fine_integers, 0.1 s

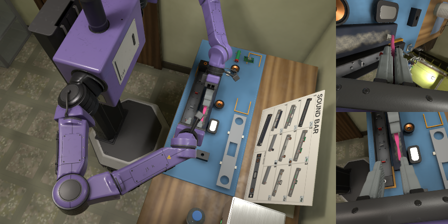R 427 -130 195, 0 72 -69, 100 0 0, 30. L 444 17 103, 0 -76 -65, 0 -65 76, 7. Base. Camera 486 -544 1160, -16 40 -90, 95 31 -2
42679,-13005,19512,-17465,-17462,-7474,3006,44350,1717,10289,22835,-15,8,656,0,0,0

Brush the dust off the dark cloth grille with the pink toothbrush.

42664,-12928,19522,-17472,-17467,-7470,3006,44305,8876,9884,22905,1,-20,2,-3,0,-2
